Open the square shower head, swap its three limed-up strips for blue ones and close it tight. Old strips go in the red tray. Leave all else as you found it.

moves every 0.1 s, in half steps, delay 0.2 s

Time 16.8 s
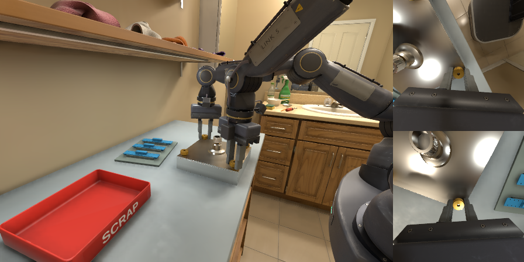C518 R513562415500600500403500474024e590493400 L532562361500600500568500427025e565452311

R503496500500430500500 L502498499500430500500
R503498500501476502500 L502498499500476500500
hold
R503498498500500500500
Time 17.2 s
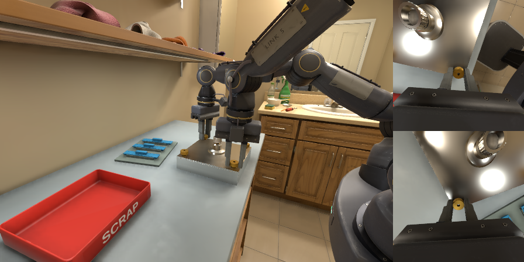C518 R513562415500600500431500428033e591494402 L532562361500600500596500473034e568451314

L503498500
R502498499500508500500 L503498500500508500500
R502500499500550500500 L503498500500550500500
R502500499500594500500 L502498499500594500500
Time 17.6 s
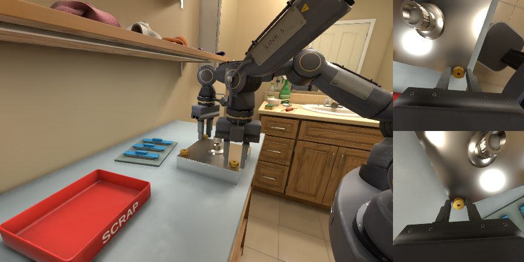C518 R513561415500600500429500429034e591494402 L532561361500600500596500471035e568451314

R503498498500614500500 L502498499500614500500
R504498499500620500500 L503498500500620500500
R503498500500620500500e494498482 L503498500500620500500
R502498499500618500500 L502498499501618502500
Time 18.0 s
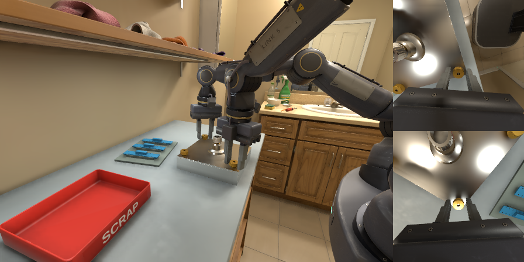C518 R514562415500600500400500501034e590493400 L532561361501600500546500411035e564452310

R502498499500620500500 L502498499501618502500
R504498499500622500500 L503500500500620500500
R503498500500620500500 L503500500498620501500
R503498500500620500500 L503498500500622500500
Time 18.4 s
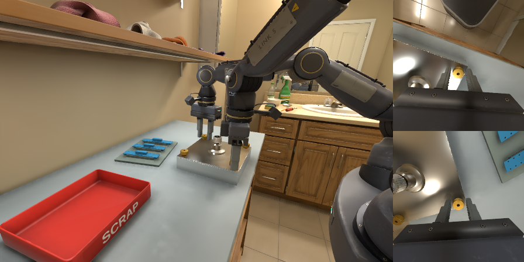C518 R513561415500600500437500578034e589492396 L532561361500600500461500408035e560453307

R503500500500620500500 L504498499500620500500
R503500498500620500500 L502498499501618502500
R503498498500618500500 L502498499501618502500
R503498500498618501500 L503498500500618500500
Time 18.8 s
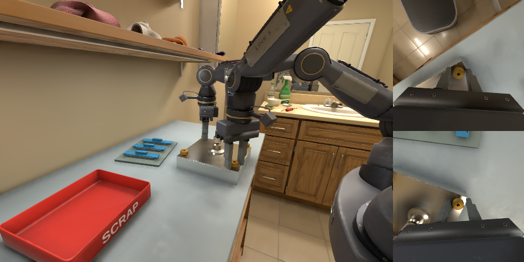C518 R513562415500600500523500597034e588492393 L532561361500600500403500474035e556454304

R503498500498618501500 L503498500498618501500
R503498500500620500500 L503500500498620501500
R503498500500620500500 L502500499500620500500
R503498500500618500500 L502498499500618500500
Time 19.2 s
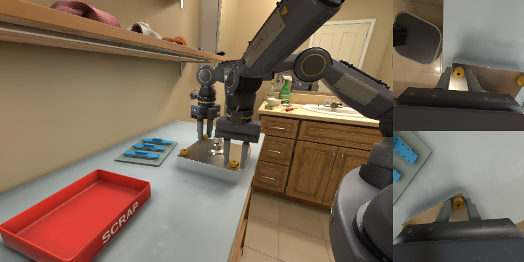C518 R513561415500600500590500543034e588492391 L532561361500600499419500559035e553456302

R504498499500620500500 L503498500500620500500
R503498498500620500500 L503498500501620502500
R502498499500620500500 L503498500501618502500
R503498500500620500485 L502498499500620500485
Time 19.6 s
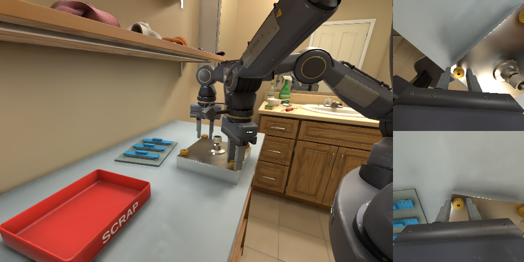C518 R514561415500600500590500457034e587492388 L532561361500600500495500600035e549458299

R503500500498618501500 L503500500500618500500
R503500500498610501500e492510486 L503500500500610500500
R503498500500570500500 L503498500500570500500
hold
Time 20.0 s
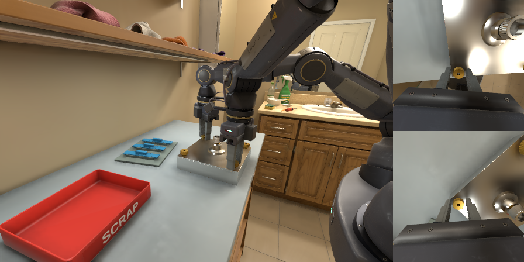C518 R513562415500600499525499403025e586494386 L532562361500600500573500568025e546460297

L503498500500504500500
R503498500500500500495 L503498500500500500494
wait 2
R503498500501450502500 L503498500500450500500
R503498500501400502500 L503498500500400500500
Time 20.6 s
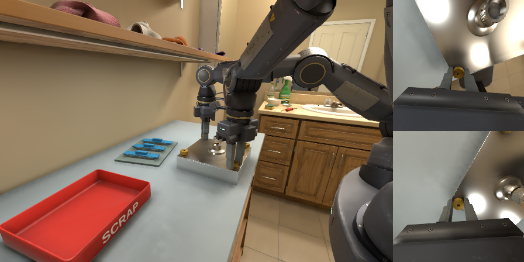C518 R513562415500600499514499401024e586494385 L532562361500600500581500559024e545460297

R503498500500380500500 L502498499500380500500
R503498500500380500500 L502498499500380500500
R503498500500378500500 L502498499500378500500
R503498500500382500500 L502498499500382500500
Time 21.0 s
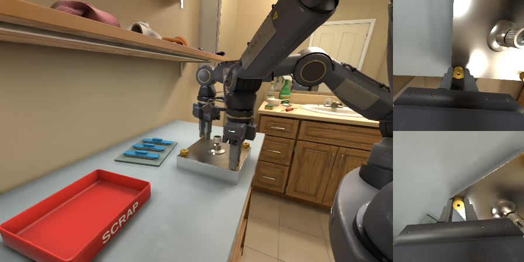C518 R513562415500600500574500433024e586493387 L532562361500600500524500597024e549458299

R503498500498380501500 L502498499500380500500
R503498500498382501500 L502498499500382500500
R503498500500382500500 L502498499500382500500
R503498500501382502500 L502498499500382500500
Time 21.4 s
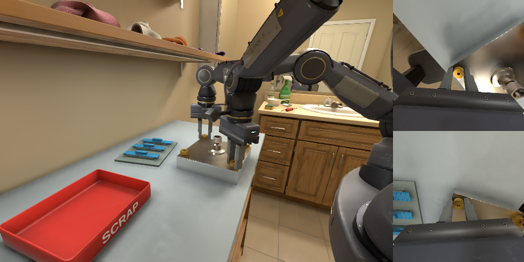C518 R513562415500600499599500517024e587493391 L532561361500600500438500579024e552456301

R503498500501380502500 L503498498500380500500
R503498500500382500500 L503498498499382498500
R503498500500380500500 L503498498499380498500
R503498500500382500500 L503498498499380498500e520492517
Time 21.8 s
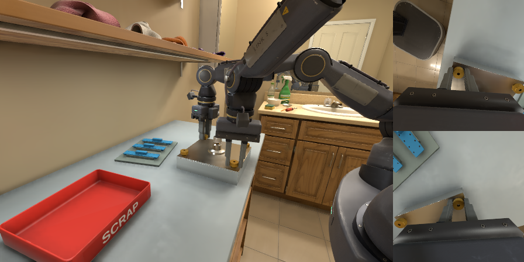C518 R513562415500600500549500587024e588492393 L532561361500600500400500502024e555455303

R503498500500380500500 L503498498499378498500
R503498500500380503500 L503498498499380498500
R503498500500378503500 L503498498500380500500
R503498500500382500500 L503498498500382500500
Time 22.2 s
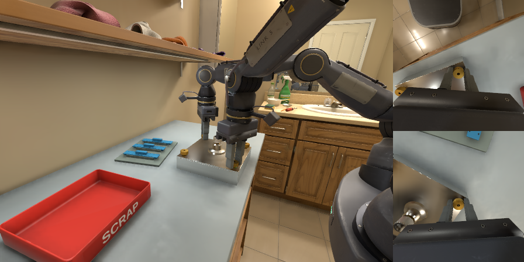C518 R513561415500600500463500593024e589493396 L532561361500600500437500423024e559453306

R503498500500382500500 L503498498499382498500
R503498500501378502500 L503498498499380498500
R503498500501382502500 L504498499500382500500
R503498500500380500500 L504498499500380500500
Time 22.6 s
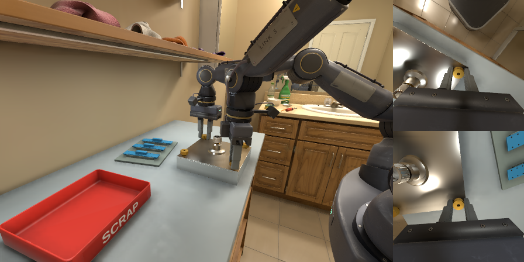C518 R513561415500600499404500529024e590493399 L532561361500600500520500402024e563452310

R503498500500380500500 L504498499500380500500
R502498499500388500510 L504498499500388500510
R502498499500432500500 L503498500500432500500
R502498499500476503500 L503498500500476500500
